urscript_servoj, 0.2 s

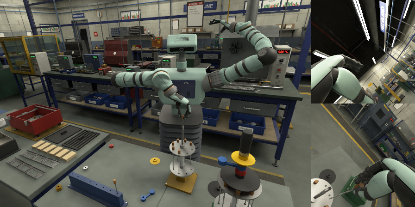R joints 100 44 -70 91 127 -70 12, 472 33 437, 1 2 -100, 26 96 2, 6, tips 13 29 105, 20 46 105, 5 49 106. L joints 117 71 27 120 152 -54 76, -152 209 791, -39 -78 -50, 25 43 -87, 81, tips 13 10 103, 18 -89 104, 3 -90 105. Torso joints 315. Base. Camera 1212 62 812, -90 -19 -39, -19 98 -4
servoj([1.7509, 0.7667, -1.2159, 1.5796, 2.2089, -1.2131, 0.2180]) # right
rq_move(236) # right
set_thumb([0.013, 0.029, 0.105]) # right
set_index([0.020, 0.046, 0.105]) # right
set_middle([0.005, 0.049, 0.106]) # right
servoj([2.0422, 1.2351, 0.4687, 2.0862, 2.6523, -0.9356, 1.3302]) # left
rq_move(0) # left
set_thumb([0.013, 0.010, 0.103]) # left
set_index([0.018, -0.089, 0.104]) # left
set_middle([0.003, -0.090, 0.105]) # left
set_torso([0.315])
set_base([0.000, 0.000, 0.0000])

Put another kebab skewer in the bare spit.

servoj([1.7518, 0.7675, -1.2162, 1.5823, 2.2084, -1.2133, 0.2204]) # right
rq_move(255) # right
set_thumb([0.013, 0.034, 0.103]) # right
set_index([0.020, 0.045, 0.105]) # right
set_middle([0.005, 0.045, 0.105]) # right
servoj([2.0446, 1.2361, 0.4668, 2.0859, 2.6520, -0.9344, 1.3304]) # left
set_base([0.000, 0.000, -0.0003])
